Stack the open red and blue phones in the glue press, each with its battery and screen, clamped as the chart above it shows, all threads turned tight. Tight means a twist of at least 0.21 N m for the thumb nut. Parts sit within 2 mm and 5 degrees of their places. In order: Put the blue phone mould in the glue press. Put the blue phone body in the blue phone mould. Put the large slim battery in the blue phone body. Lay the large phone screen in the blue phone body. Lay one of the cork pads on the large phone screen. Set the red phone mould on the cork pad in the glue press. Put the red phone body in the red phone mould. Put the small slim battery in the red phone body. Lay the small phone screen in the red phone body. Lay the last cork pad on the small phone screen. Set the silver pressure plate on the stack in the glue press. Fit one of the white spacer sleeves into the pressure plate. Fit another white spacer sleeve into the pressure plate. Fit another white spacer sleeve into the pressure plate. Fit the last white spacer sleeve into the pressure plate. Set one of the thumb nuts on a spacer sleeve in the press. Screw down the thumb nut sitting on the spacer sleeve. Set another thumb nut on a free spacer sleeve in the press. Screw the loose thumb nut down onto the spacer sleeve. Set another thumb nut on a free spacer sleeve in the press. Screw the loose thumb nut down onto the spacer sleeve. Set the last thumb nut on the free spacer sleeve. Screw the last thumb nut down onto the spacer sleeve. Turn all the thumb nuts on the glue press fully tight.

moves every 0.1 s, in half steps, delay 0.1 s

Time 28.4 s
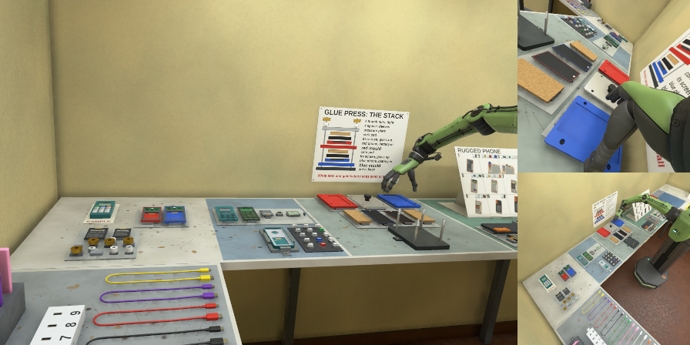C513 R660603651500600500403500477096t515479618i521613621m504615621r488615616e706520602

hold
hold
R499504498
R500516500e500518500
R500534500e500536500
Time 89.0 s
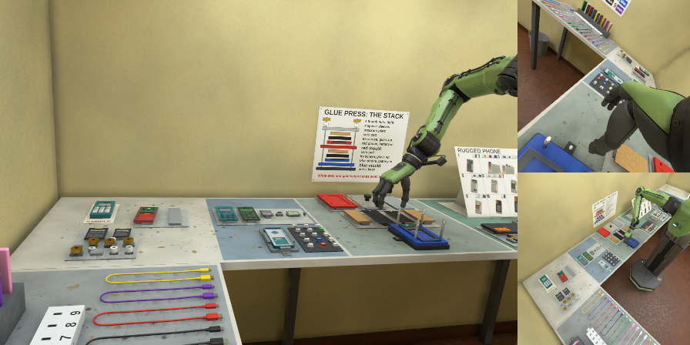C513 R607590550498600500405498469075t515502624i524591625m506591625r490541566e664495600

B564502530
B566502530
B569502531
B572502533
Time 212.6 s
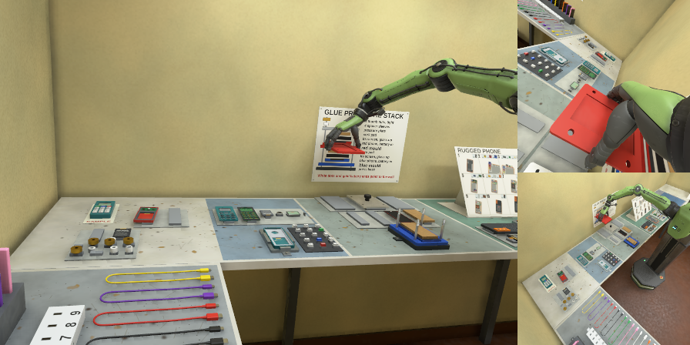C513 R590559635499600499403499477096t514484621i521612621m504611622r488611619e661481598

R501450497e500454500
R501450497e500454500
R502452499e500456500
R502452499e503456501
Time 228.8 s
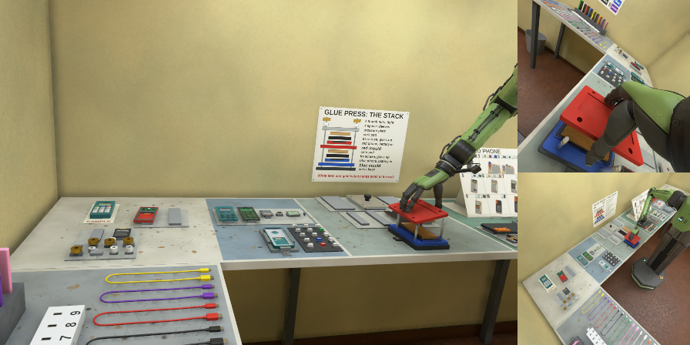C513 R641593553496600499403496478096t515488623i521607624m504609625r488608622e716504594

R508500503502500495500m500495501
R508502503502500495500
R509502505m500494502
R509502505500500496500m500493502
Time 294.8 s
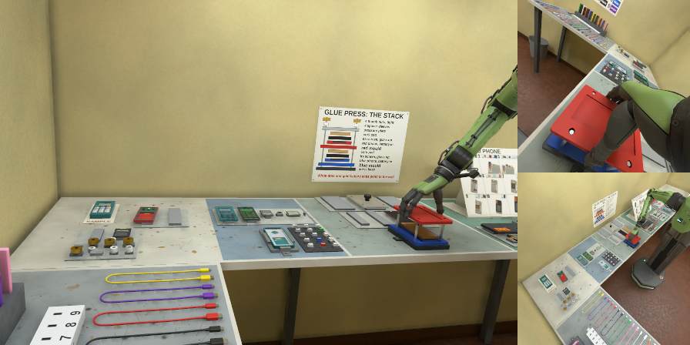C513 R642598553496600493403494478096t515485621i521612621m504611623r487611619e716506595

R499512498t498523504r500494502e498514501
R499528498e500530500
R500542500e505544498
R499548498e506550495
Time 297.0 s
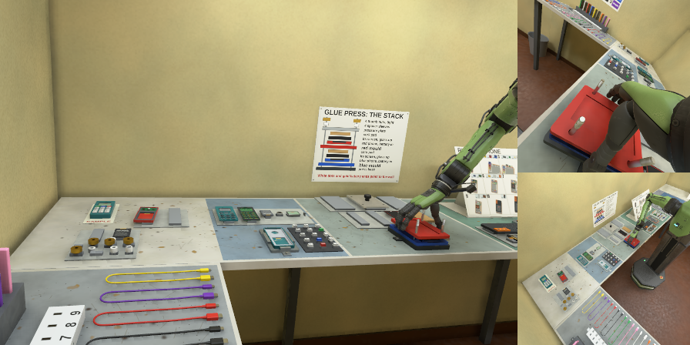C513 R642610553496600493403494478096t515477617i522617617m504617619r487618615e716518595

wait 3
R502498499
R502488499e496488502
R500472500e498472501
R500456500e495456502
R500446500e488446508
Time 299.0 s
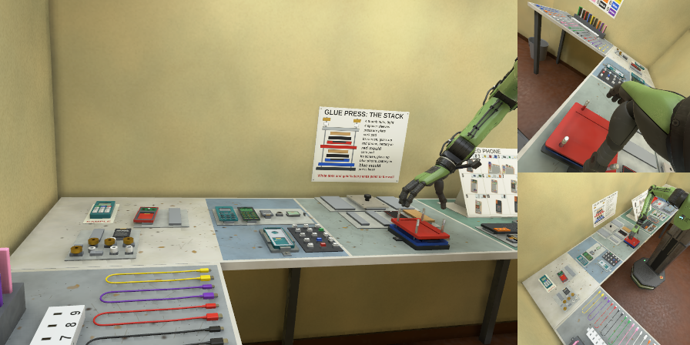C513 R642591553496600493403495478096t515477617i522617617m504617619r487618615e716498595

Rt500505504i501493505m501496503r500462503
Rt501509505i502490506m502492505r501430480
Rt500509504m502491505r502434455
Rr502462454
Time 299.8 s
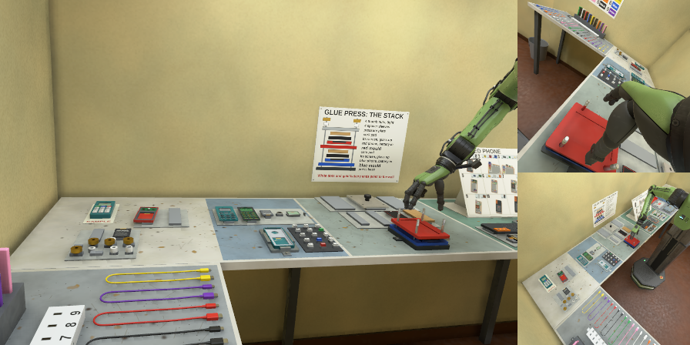C513 R642591553496600493403494478096t515488623i524606624m506607625r490540571e716498595

hold
hold
hold
B503500501
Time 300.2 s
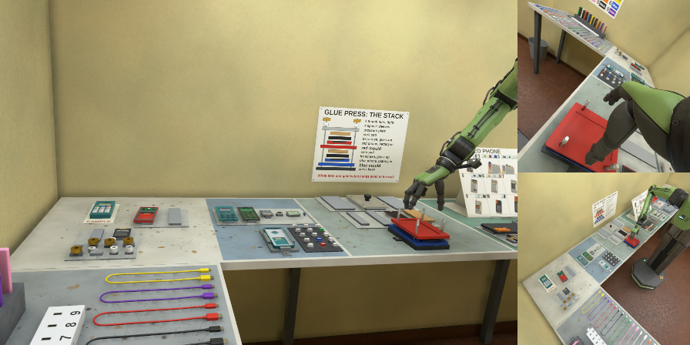C513 R642591553496600493403495478096t515488623i524606624m506607625r490540566e716498595

B510500502
B518500504
B526500506
B533500508
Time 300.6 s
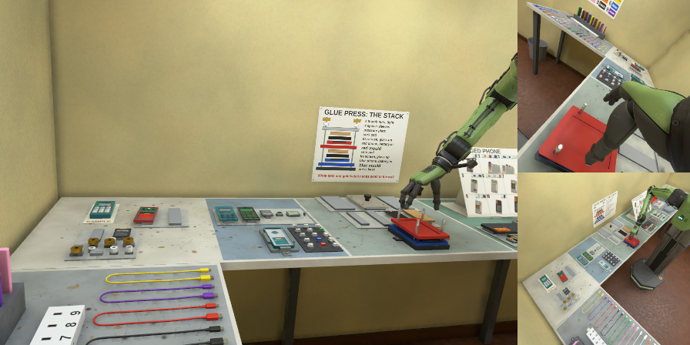C513 R635590553496600493403494477096t515488623i524606624m506607625r490540566e708498595

B540500509
B546501510
B552501512
B557501511
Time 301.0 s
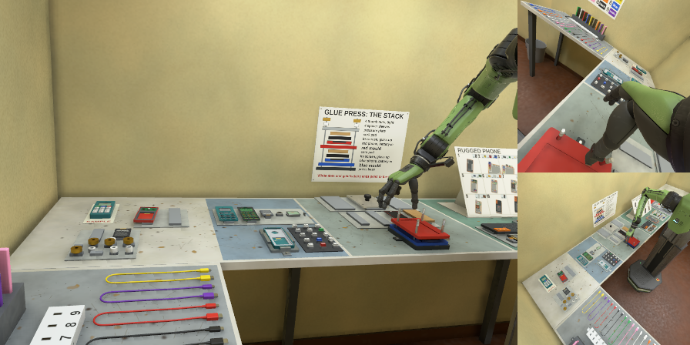C513 R614590550496600493404494474096t515488623i524606624m506607625r490540566e685498594

B562501511
B566501513
B569501514
B572501514
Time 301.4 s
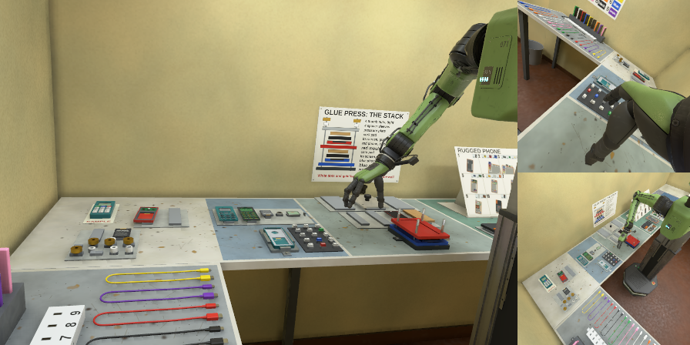C513 R583590546496600493405494470096t515488623i524606624m506607625r490540566e653498593

B573501514
B573501514
B572501515
B572501515
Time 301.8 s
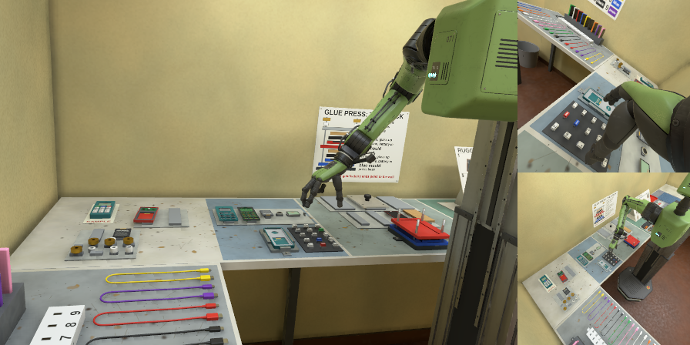C513 R549591540497600493406495466096t515488623i524606624m506607625r490540566e617498590

B570501514
B567501513
B563501512
B559501511
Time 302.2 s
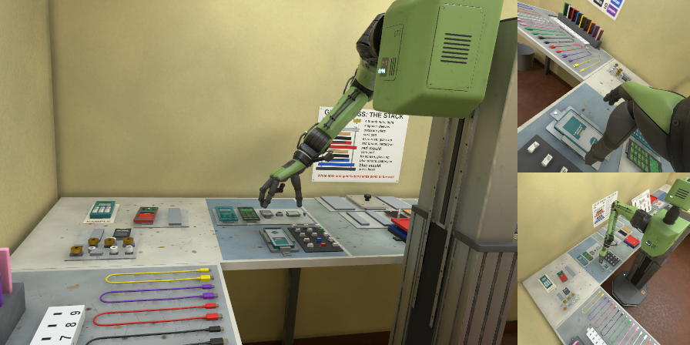C513 R517591533497600493408495462096t515488623i524606624m506607625r490540566e583498585

B554501510
B548500510
B542500508
B535500508
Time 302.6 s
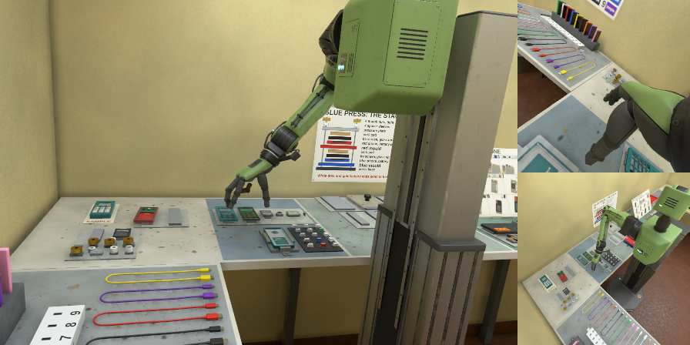C513 R495591527498600493409495460096t515488623i524606624m506607625r490540566e559498581

B528500507
B521500504
B513500503
hold
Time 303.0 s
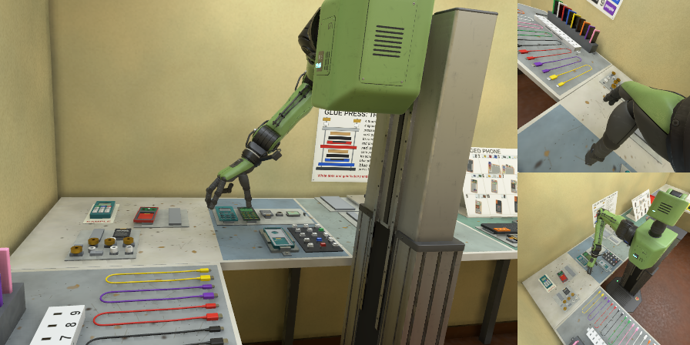C513 R484591524498600493409495458096t515488623i524606624m506607625r490540566e548498579

hold
hold
B500500500
hold
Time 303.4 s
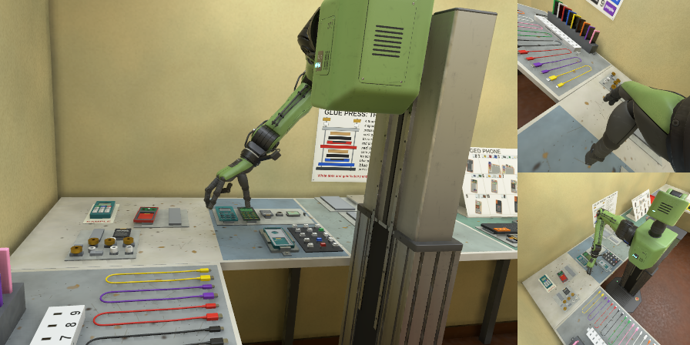C513 R485590524497600492409494458096t515488623i524606624m506607625r490540566e548498579

hold
hold
hold
hold
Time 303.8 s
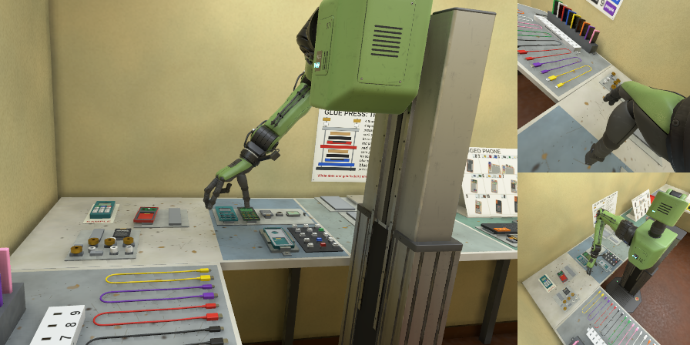C513 R485590524497600492409494458096t515488623i524606624m506607625r490540566e548498579

hold
hold
hold
hold
hold
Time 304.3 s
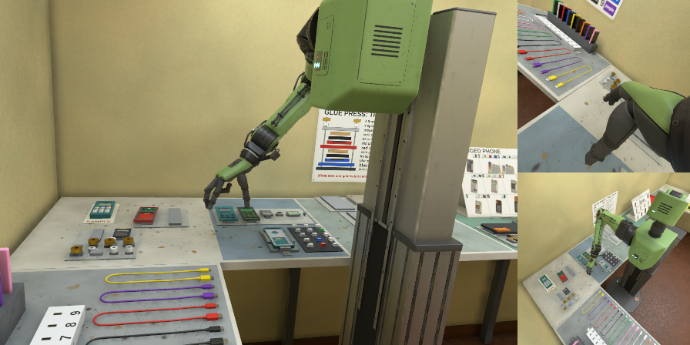C513 R485590524497600492409494458096t515488623i524606624m506607625r490540566e548498579

hold
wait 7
R479502527501504497500t500513502i500493502m500492501
R456504554501506493500t500518502i500488502m500487501
R437500574503508492500i500488501m500487500
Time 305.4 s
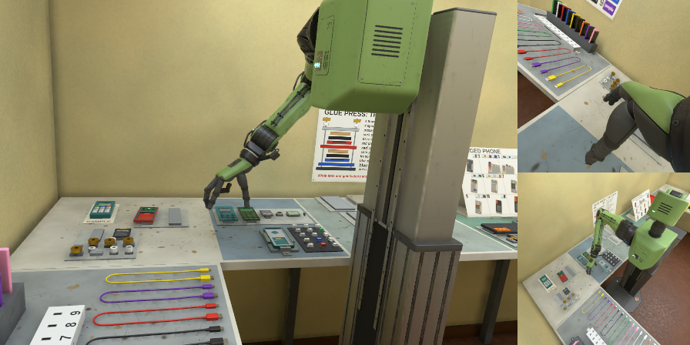C513 R482591527499600493408496460094t515494624i524602625m506603625r490540566e542494581

R424494580505512491500t500505500i500490500m500489500
R416482577504512494500t500503500i500493499m500495500
R415474571505512496500i500497500m500495500
R414466562505512498500i500502500m500499500
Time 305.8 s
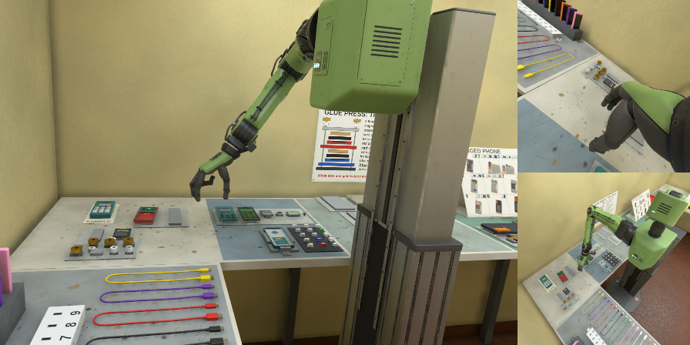C513 R466588544504600495406502467070t515505625i523589626m506590625r490540566e522482582

R409460556504512500500t500506500i500501500m500497500r500500499
R406454549504512500500t499500500i500498500m500499500r501500500
R407450542505512502500t500504500i500498500m500497500
R407446533503510503500t500497500i500498500m500501500
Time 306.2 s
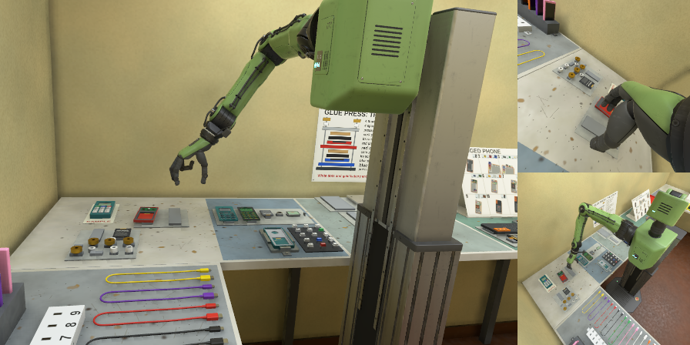C513 R447580556505600498403504475066t515508625i523589626m506588625r490540566e506470578

R408440526502510504500m500501500
R410436518502510504500m500501500r499500500
R414436512502510505500
R424440506502508505500
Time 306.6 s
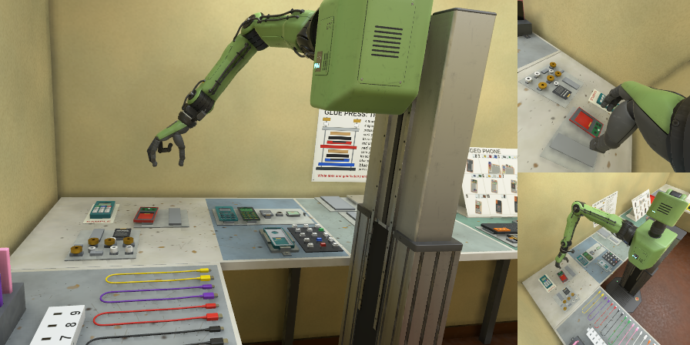C513 R427567561502600499402502483067t515506625i523588626m506588625r490540566e493460572

R437448502502506504500
R453458499502504504500
R466468498502504504500
R481482497
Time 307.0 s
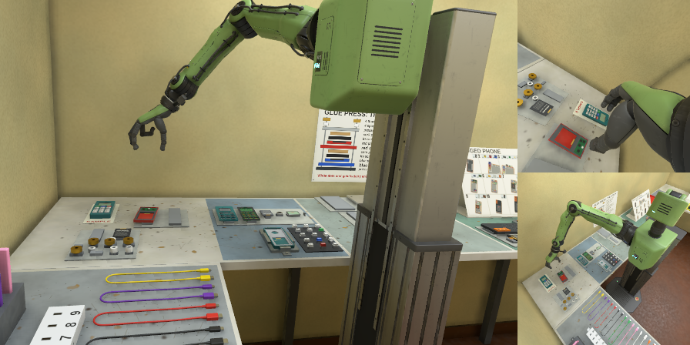C513 R414557561499600500401499487067t515506625i523588626m506588625r490540566e487455566

hold
hold
hold
hold
hold
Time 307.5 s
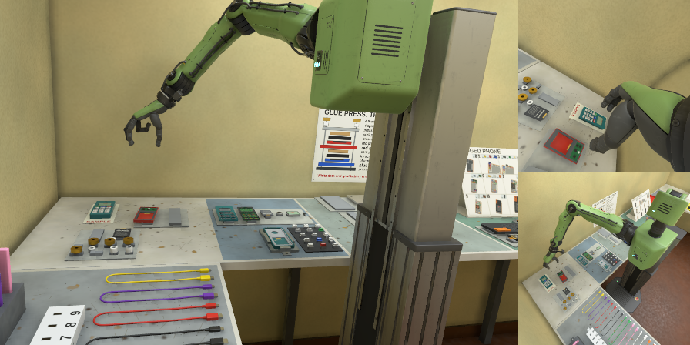C513 R413555561499600500401499488067t515506625i523588626m506588625r490540566e486454566

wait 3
R506506499
R511512500500502500500
R509510500
hold
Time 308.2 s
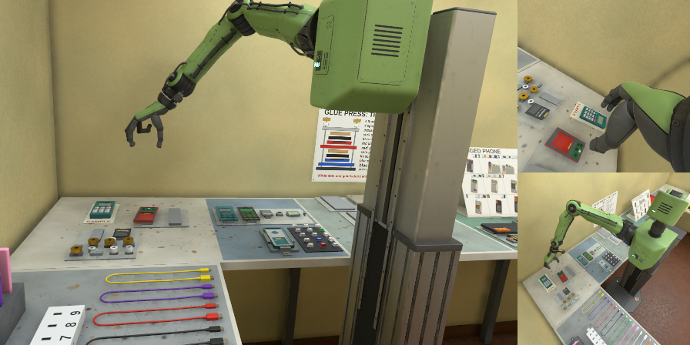C513 R414557561499600500401499488067t515506625i523588626m506588625r490540566e487455566

hold
hold
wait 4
R499502498
R499508498e500510500
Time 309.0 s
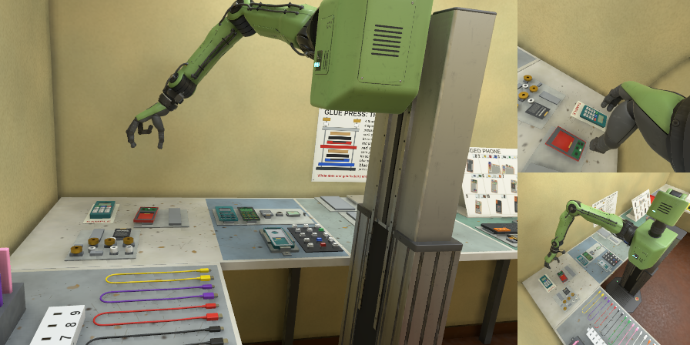C513 R414557561499600500401499488067t515506625i523588626m506588625r490540566e487455566

R500518500e500520500
R500530500e500530500
R500540500e499540498
R500548500e496544495
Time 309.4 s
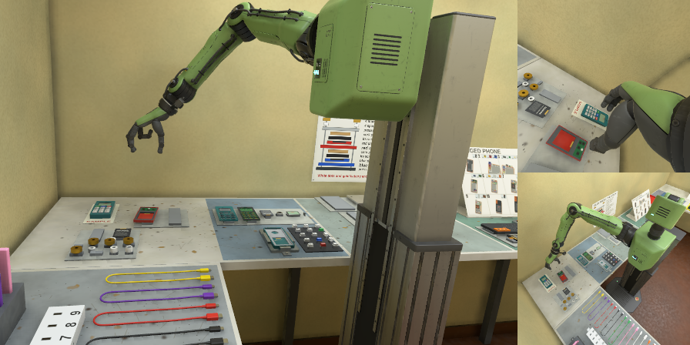C513 R414563561499600500401499488067t515506625i523588626m506588625r490540566e487461566

R499556498e490544493
R497554499e493544494
R497550499e497544497
R498550501e497544499
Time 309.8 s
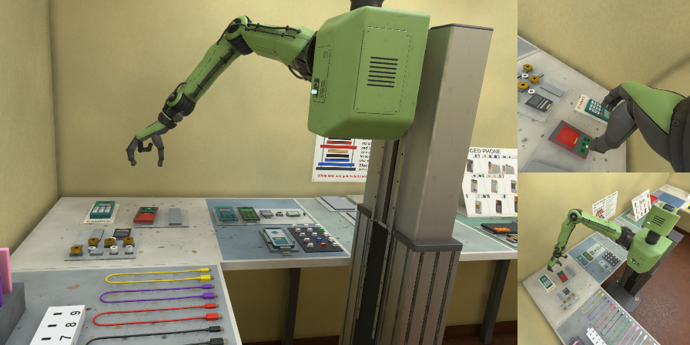C513 R414574561500600501401500489067t515506625i523588626m506588625r490540566e486471566

R498550501e499546498
R498548501e500544500
R497546499e500544500
R497548499e500544500
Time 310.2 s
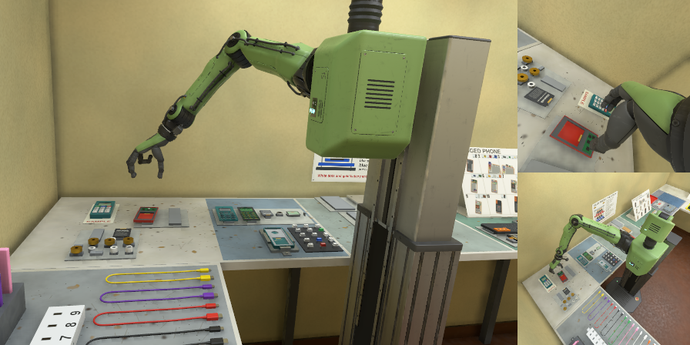C513 R414584561499600501401500489067t515506625i523588626m506588625r490540566e486481566

R497550499e497544499
R498550501e497546499
R498548501e500546500
R498548501e500546500
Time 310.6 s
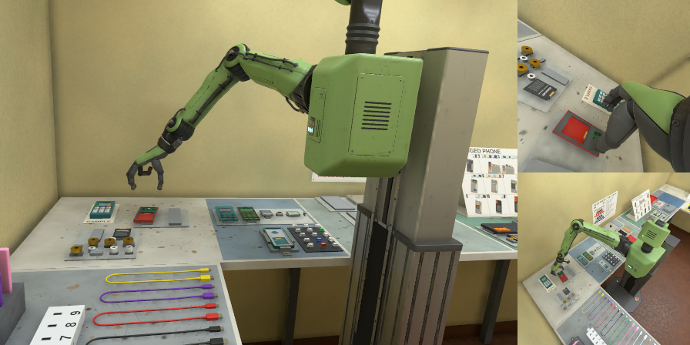C513 R414594561500600501401500489067t515506625i523588626m506588625r490540566e486491566

R497550499e499544498
R497548499e499544498
R497548499e500544500
R498548501e500546500
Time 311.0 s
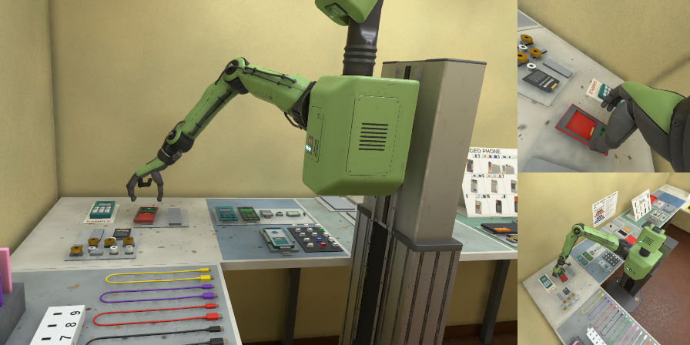C513 R414604561499600501401500489067t515506625i523588626m506588625r490540566e486501566

R500548500e500546500
R498542501e503544503
R497532499e506540504
R499522498e503526503
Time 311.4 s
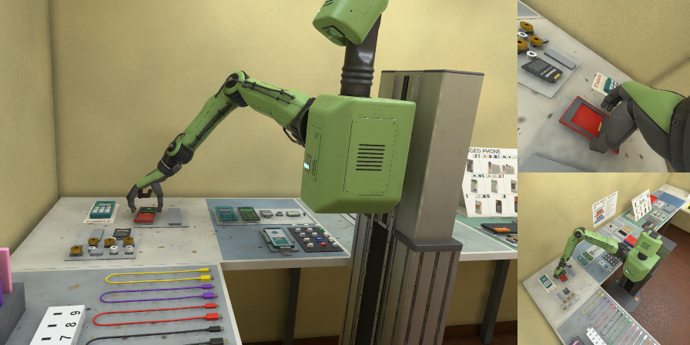C513 R414613561499600500401499488067t515506625i523588626m506588625r490540566e487511566

R502510499e501512502
Re500502500
hold
hold
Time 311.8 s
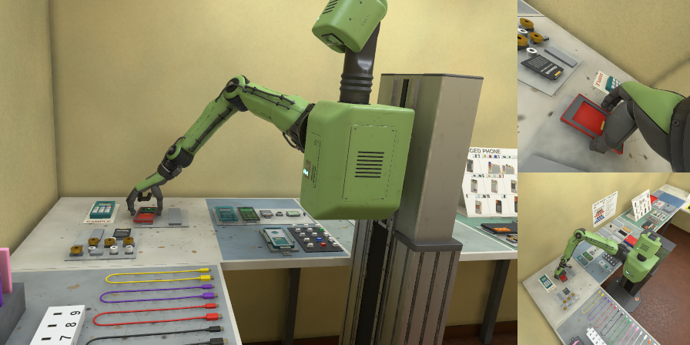C513 R414614561499600500401499488068t515506625i523588626m506588625r490540566e487512566

R502502499
Rt500503500i500497500m500496500
R502502499t500504500i500496500m500495500
Rm500495500
Rt500504500i500496500m500495500
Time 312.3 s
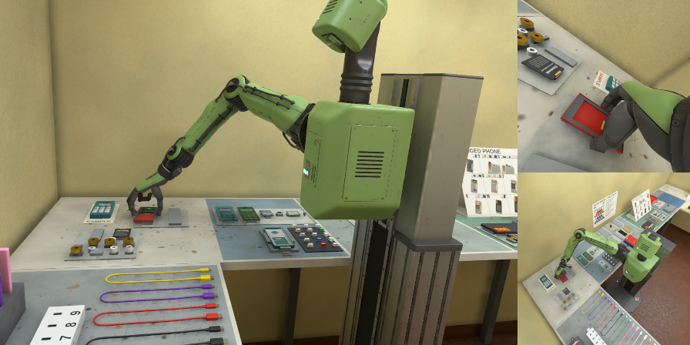C513 R414614561499600500401499488062t515508625i523585626m506584625r490540566e487512566

Rt500499500i500496500m500499500
Rt500500499i500501500
Rt500505500i500499500m500498500r500500499
Rt500511500i500498500m500495499r500500497
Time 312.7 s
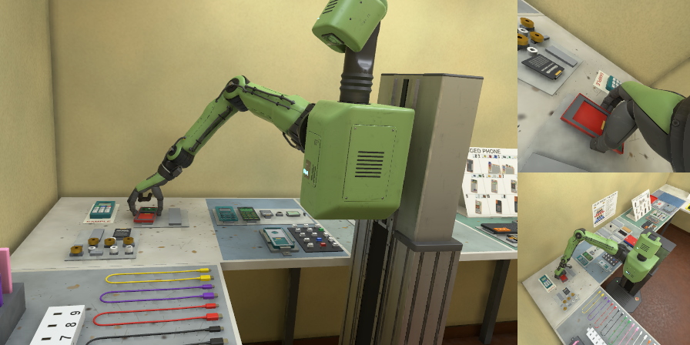C513 R414614561499600500401499488061t515508624i523584626m506583626r490540566e487512566

Ri500496500
Rt500510500i500494500m500493499r500500497
Rr500500497
hold
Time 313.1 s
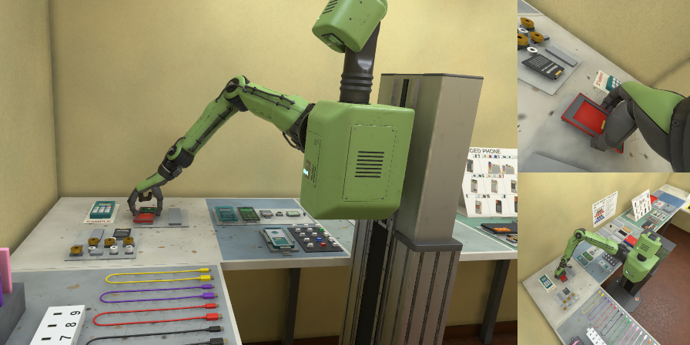C513 R414614561499600500401499488058t515509625i524582626m506582625r490540562e487512566

Rt501511499r500501497
hold
R499494498r500501497
R499484498e501486502
R502470499e501472502
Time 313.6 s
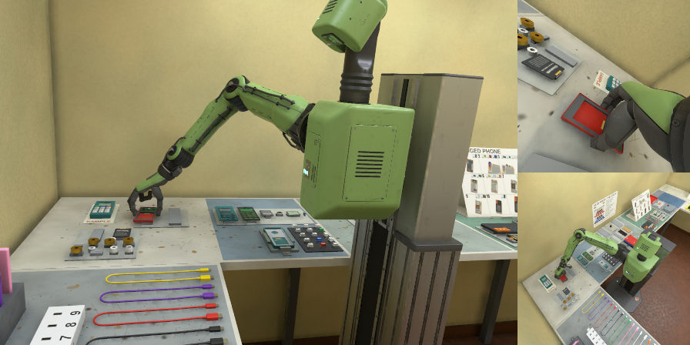C513 R414614561499600500401499488058t516509624i524582626m506582625r490541558e487511566

R502460499r500501498e501460502
R502450499e503456503
R502442499e507456506
R502442499e507454506
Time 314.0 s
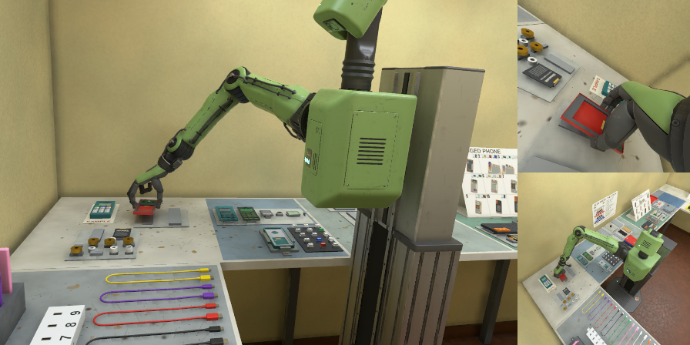C513 R414605561498600500401498488058t516509624i524582626m506582625r490542556e488502567

R502448499e503454501
R502448499e500456500
R502450499e500456500
R504452500e500456500
